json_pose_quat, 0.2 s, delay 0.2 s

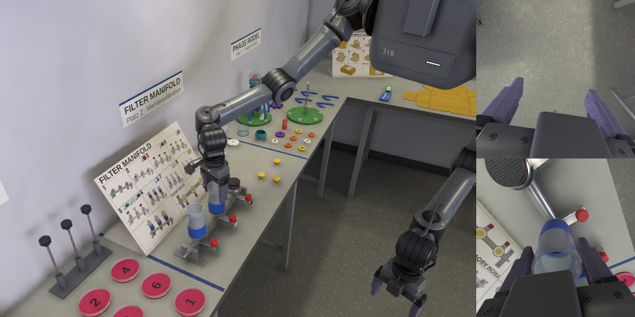R 577 -314 145, 0 0 -100, -4 100 0, 67. L 438 274 61, 0 0 -100, 0 -100 0, 94. Base. Camera 1116 437 904, -54 -63 -56, -76 65 0
{"right": {"position": [0.577, -0.314, 0.145], "rotation": [0.001, 0.018, -1.000, 0.000], "gripper": 0.067}, "left": {"position": [0.438, 0.274, 0.061], "rotation": [0.000, 1.000, 0.000, 0.000], "gripper": 0.094}, "base": [0.000, 0.000, 0.000]}

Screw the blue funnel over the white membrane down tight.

{"right": {"position": [0.576, -0.313, 0.145], "rotation": [0.001, 0.011, -1.000, 0.001], "gripper": 0.051}, "left": {"position": [0.438, 0.275, 0.061]}}
